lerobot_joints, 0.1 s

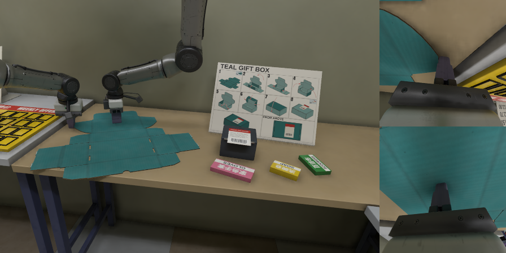R joints 20 8 -84 77 22 -73 -25, 249 39 15, -1 0 -100, -98 -20 1, 0. L joints -19 24 -32 99 2 -66 43, 215 215 15, 13 5 -99, -8 100 4, 0. Torso joints 605. Base. Camera -771 -122 457, 90 -14 -42, -13 -99 5
{"right_j1.pos": 19.8, "right_j2.pos": 7.8, "right_j3.pos": -83.7, "right_j4.pos": 77.2, "right_j5.pos": 21.8, "right_j6.pos": -73.2, "right_j7.pos": -24.7, "right_grip.pos": 0, "left_j1.pos": -19.4, "left_j2.pos": 23.9, "left_j3.pos": -32.0, "left_j4.pos": 99.3, "left_j5.pos": 1.7, "left_j6.pos": -66.0, "left_j7.pos": 42.7, "left_grip.pos": 0, "t1.pos": 605.1, "forward.pos": 0.0, "left.pos": 0.0, "turn_left.pos": 0.0}

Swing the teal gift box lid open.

{"right_j1.pos": 19.6, "right_j2.pos": 7.5, "right_j3.pos": -83.7, "right_j4.pos": 75.9, "right_j5.pos": 21.7, "right_j6.pos": -71.8, "right_j7.pos": -25.0, "right_grip.pos": 0, "left_j1.pos": -22.6, "left_j2.pos": 22.8, "left_j3.pos": -32.1, "left_j4.pos": 100.8, "left_j5.pos": -7.0, "left_j6.pos": -59.4, "left_j7.pos": 46.2, "left_grip.pos": 0, "t1.pos": 604.3, "forward.pos": 0.0, "left.pos": 0.0, "turn_left.pos": 0.0}
